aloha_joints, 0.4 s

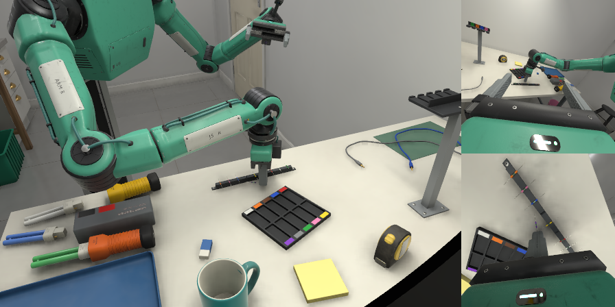R joints 47 36 -55 92 57 -96 35, 606 -232 20, 0 0 -100, -13 99 0, 0. L joints 20 34 -9 113 110 -66 140, 534 151 277, 15 -99 -7, -97 -16 20, 110. Torso joints 656. Camera 762 -900 542, -28 79 -54, 95 30 -6
[0.341, 0.588, -0.151, 1.971, 1.927, -1.155, 2.442, 1.00, 0.823, 0.630, -0.954, 1.604, 0.989, -1.681, 0.618, 0.00, 0.656]

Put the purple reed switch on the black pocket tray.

[0.341, 0.588, -0.151, 1.970, 1.927, -1.156, 2.441, 1.00, 0.837, 0.637, -0.943, 1.620, 1.004, -1.706, 0.622, 0.00, 0.656]
